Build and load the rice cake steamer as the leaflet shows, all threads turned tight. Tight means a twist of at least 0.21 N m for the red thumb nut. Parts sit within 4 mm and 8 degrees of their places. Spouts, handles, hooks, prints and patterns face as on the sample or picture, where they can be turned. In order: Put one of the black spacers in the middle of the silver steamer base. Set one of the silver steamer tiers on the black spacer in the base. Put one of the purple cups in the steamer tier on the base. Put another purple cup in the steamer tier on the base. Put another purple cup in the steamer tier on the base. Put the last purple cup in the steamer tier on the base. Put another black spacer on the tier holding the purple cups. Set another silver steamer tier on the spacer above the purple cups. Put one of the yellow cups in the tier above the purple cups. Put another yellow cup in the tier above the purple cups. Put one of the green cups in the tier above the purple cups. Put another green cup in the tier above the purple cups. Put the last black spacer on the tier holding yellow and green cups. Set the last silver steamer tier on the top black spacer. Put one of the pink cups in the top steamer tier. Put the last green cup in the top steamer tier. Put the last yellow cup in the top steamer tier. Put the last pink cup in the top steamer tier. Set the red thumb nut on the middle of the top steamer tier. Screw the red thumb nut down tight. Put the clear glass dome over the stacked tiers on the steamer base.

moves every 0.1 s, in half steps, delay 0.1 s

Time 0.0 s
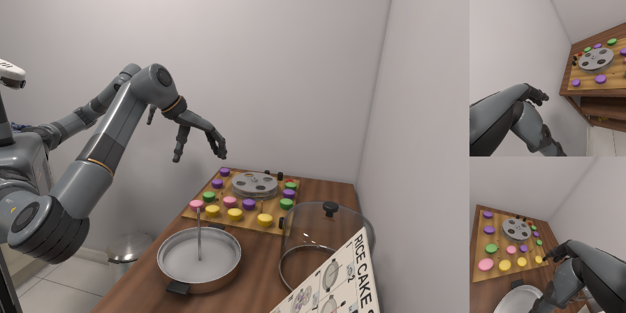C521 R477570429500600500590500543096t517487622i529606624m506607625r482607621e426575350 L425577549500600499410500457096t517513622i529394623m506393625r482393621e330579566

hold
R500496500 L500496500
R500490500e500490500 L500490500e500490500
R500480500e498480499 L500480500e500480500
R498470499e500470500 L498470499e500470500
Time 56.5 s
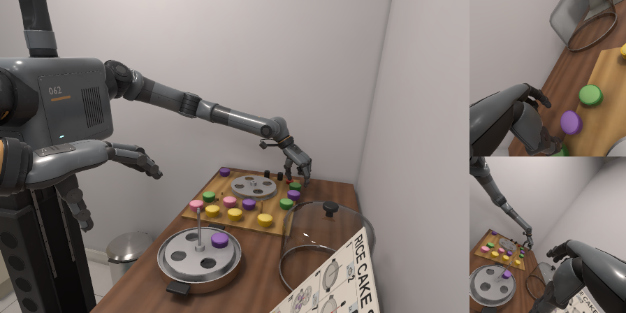C521 R455557350535587536560450562096t517487622i529606623m506607625r482607621e355577335 L563619493513599509428503570039t517491623i527416625m506456575r487460566e456556532

L491514492
L481528486
L481540486e492512503
L487544491
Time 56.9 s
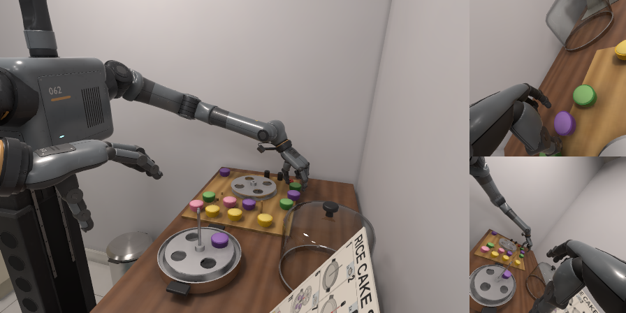C521 R455557350535587536560450562096t517487622i529606623m506607625r482607621e355577335 L561623491513599509428503570039t517491623i527416625m506456575r487460566e455558532

L493538496
L498526499
L501512498
L500504500
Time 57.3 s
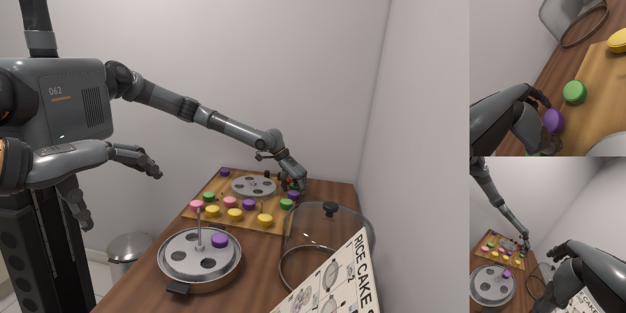C521 R455557350535587536560450562096t517487622i529606623m506607625r482607621e355577335 L559631490513599509428503570039t517491623i527416625m506456575r487460566e455561531

hold
hold
L500500500
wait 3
Lt500495500i500505500
hold
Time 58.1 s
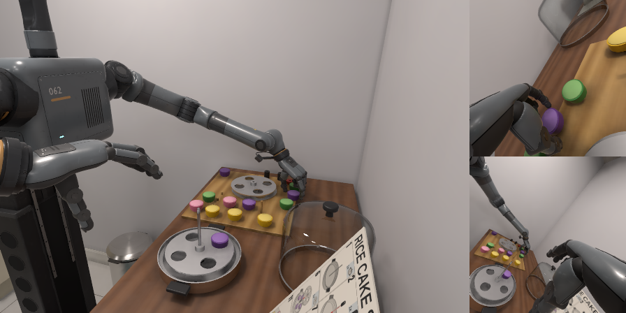C521 R455557350535587536560450562096t517487622i529606623m506607625r482607621e355577335 L559631490513599509428503570038t517490623i527417625m506456575r487460566e455561531

Li500505500
Lt500497500i500505500
Lt500497500i500505500
Lt500497500i500505500
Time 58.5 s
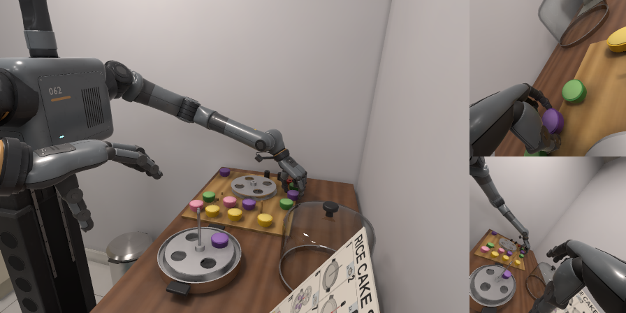C521 R455557350535587536560450562096t517487622i529606623m506607625r482607621e355577335 L559631490513599509428503570029t517486623i526424625m506456575r487460566e455561531

Lt500501500i500501500
Lt500497500i500504499
Lt500492500i499507499m500500497r500500497
Lt501489499i499509498
L498486499m500500497r500500497
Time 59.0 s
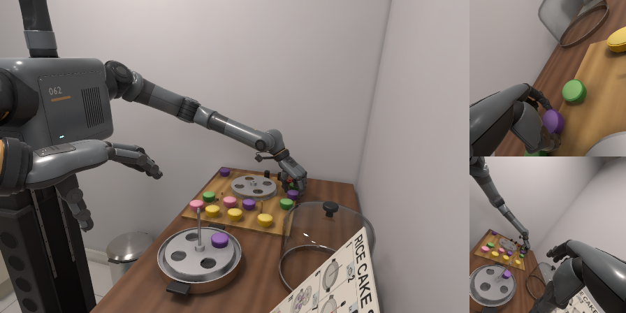C521 R455557350535587536560450562096t517487622i529606623m506607625r482607621e355577335 L559631490513599509428503570028t516485624i526426625m506456573r487460565e455561531

L495462493t501489499i499511498m500500497r500500497
L480446480m500500497r500500497
L456442456t502489499m500500497r500500497
L438448437500502500500m500500497r500500497
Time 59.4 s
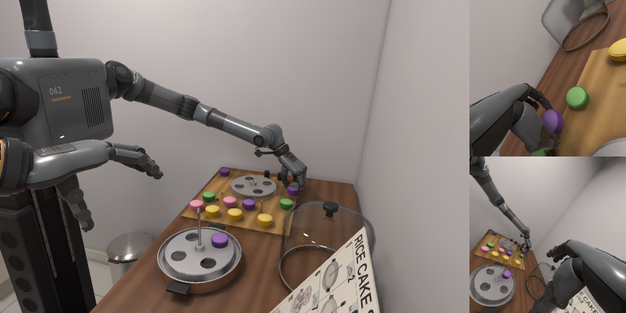C521 R455557350535587536560450562096t517487622i529606623m506607625r482607621e355577335 L558624488513599509428503570027t516484623i526426625m506456569r487460561e454558534

L429456429
L426464427500502500500m500500497r500499498
L426466427
L426466424499504502500
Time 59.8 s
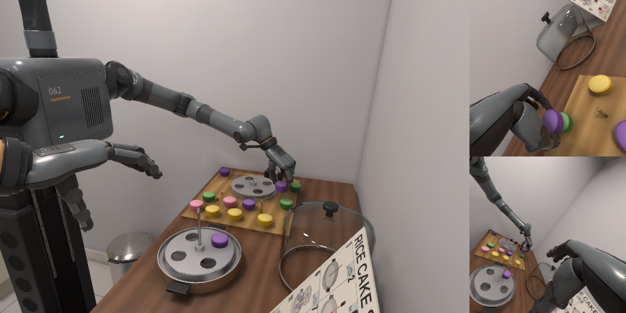C521 R455557350535587536560450562096t517487622i529606623m506607625r482607621e355577335 L540613471514599509429504570027t516484624i526426625m506456566r487459558e447558542

L424464426m500499498r500499499
L424464426e500502497
L426466427502502501500
L427466425
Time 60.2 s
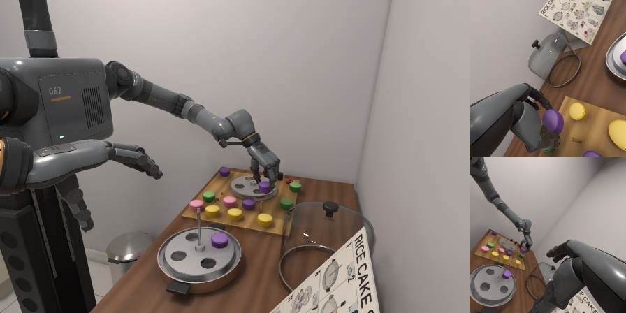C521 R455557350535587536560450563096t517487622i529606623m506607625r482607621e355577335 L524605455514599509430504571028t516484624i526426625m506455563r487458557e447559541

L427466425499502502500
L426464427499504502500
L424464426
L424464426500502500500
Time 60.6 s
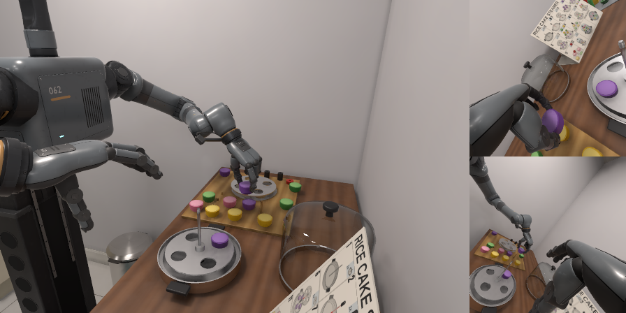C521 R455557350535587536560450562096t517487622i529606623m506607625r482607621e355577335 L507597439514599508432503573028t516484624i526426625m506455563r487458557e450563535

L426464427500502500500
L427464425
L427464425500502500500e533506436
L424466426
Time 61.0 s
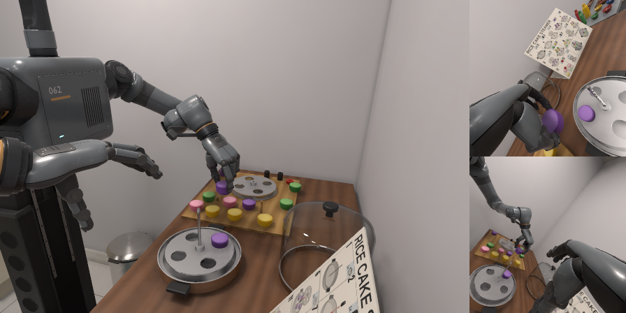C521 R455557350535587536560450563096t517487622i529606623m506607625r482607621e355577335 L493590425514599508432504574028t516484624i526426625m506455563r487458557e454566526

L424470426499502502500
L426488427499504502500
L429516429
L442550441
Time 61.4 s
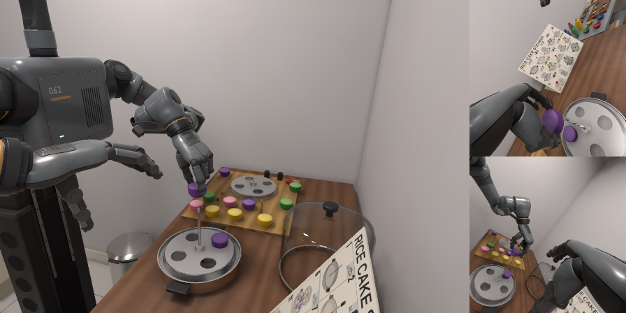C521 R455557350535587536560450562096t517487622i529606623m506607625r482607621e355577335 L474585407514599508434504575028t516484624i526426625m506455563r487458557e460569506

L462582461500502500500
L477602480e479528500
L491608495e478524513
L499596502e478522516
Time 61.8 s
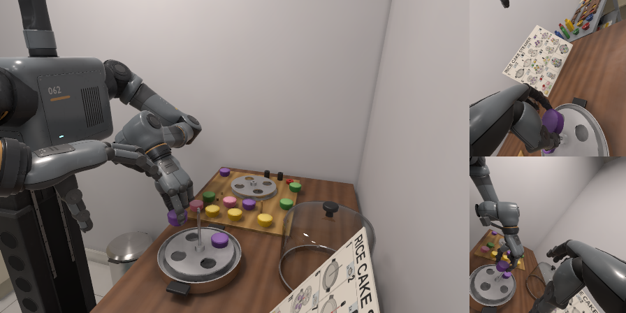C521 R455557350535587536560450562096t517487622i529606623m506607625r482607621e355577335 L466603399514599508435503576028t516484624i526426625m506455563r487458557e456575503

L500574503
L499548502
L500526500
L500514500
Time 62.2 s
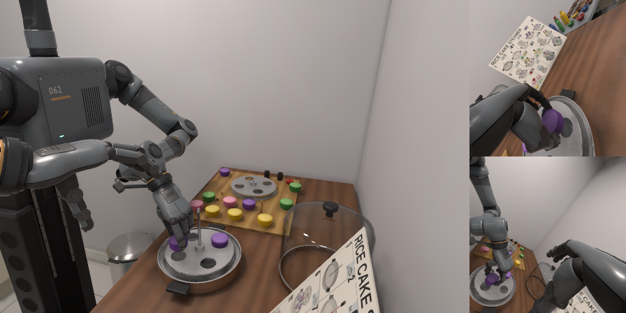C521 R455557350535587536560450562096t517487622i529606623m506607625r482607621e355577335 L466617399514599508434503575028t516484624i526426625m506455563r487458557e453577505

L502510501
L502506501
L500504500
L500504500
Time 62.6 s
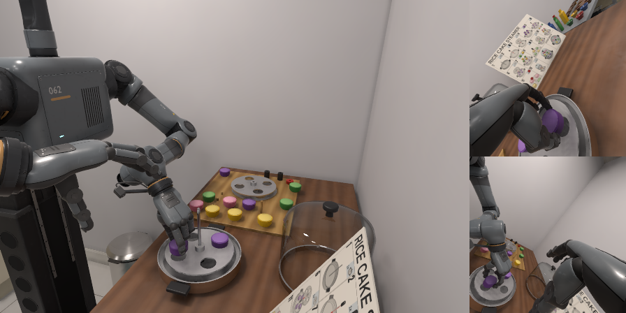C521 R455557350535587536560450562096t517487622i529606623m506607625r482607621e355577335 L466620399514599508435503575028t516484624i526426625m506455563r487458557e452578505

hold
hold
hold
Lt503489499r500499499
hold
